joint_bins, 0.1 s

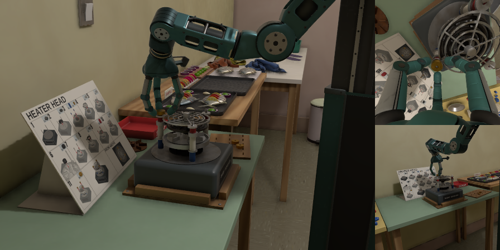R joints 64 32 73 -37 -89 -116, 238 -474 205, 0 0 -100, 68 74 0, 34, tips 0 -25 152, 22 13 153, -22 13 152. Torso joints 839. Base. Camera 1165 191 517, -81 -51 -30, -53 85 1

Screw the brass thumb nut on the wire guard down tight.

128 128 129 128 128 128 59 128 128 128 128 128 128 128 128 128 128 128 128 128
